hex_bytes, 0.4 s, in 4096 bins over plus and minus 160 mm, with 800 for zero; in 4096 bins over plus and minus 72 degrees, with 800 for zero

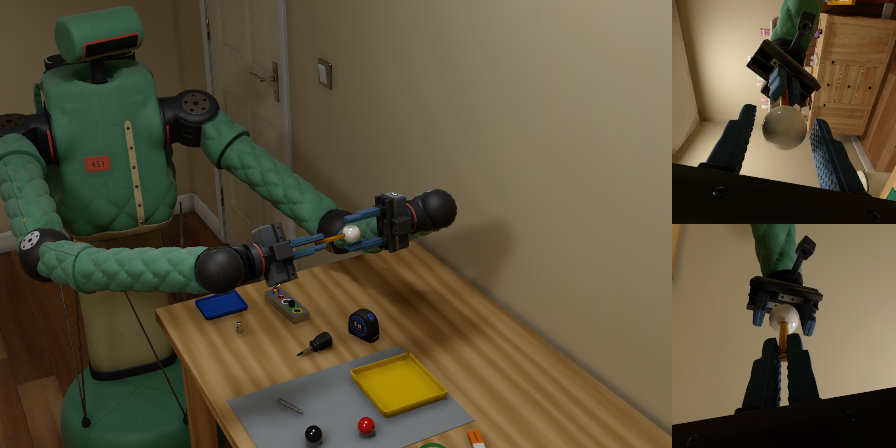R -48 759 1452, 85 2 53, -29 -82 49, 8. L 19 760 1492, -85 -2 -52, 7 99 -15, 47. Camera 1117, -1 44 90, 100 2 0

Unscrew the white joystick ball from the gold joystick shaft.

7FC7FE7FF8027F261AFEF8058018147F880160FFFF
